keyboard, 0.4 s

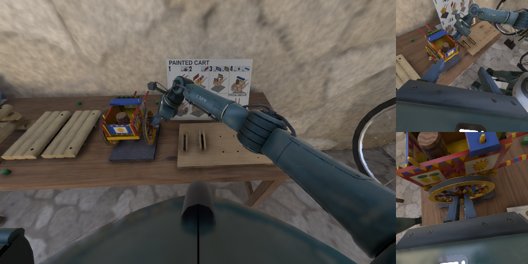R -184 431 450, -65 76 -2, -4 0 100, 12. L -384 171 216, 59 64 49, 63 0 -77, 80. Base. Head 0 48. Camera 544, 0 74 67, 100 0 0

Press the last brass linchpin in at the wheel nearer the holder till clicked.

R> f17 x12
